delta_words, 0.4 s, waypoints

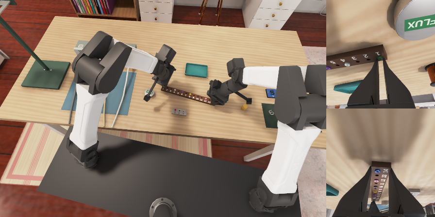R 250 709 394, -48 87 15, -32 -1 -95, 29. L 4 702 483, 25 87 42, -87 1 50, 8. Camera 726, 0 89 45, 100 0 0

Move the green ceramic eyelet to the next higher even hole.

R right 0 tipaway 0 close 10 L up 1 tipaway 0 close 5
